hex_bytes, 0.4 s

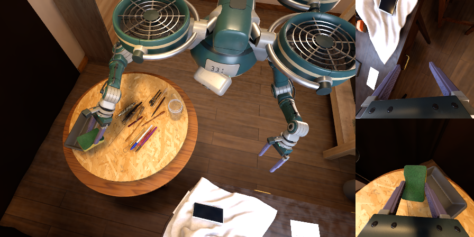R -367 763 277, -52 71 -47, -67 0 74, 52. L 425 896 198, -24 89 -38, -28 31 91, 80. Camera 882, 0 90 43, 100 0 0

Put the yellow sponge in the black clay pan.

823AD080D9318F24B4600800800800800800800000
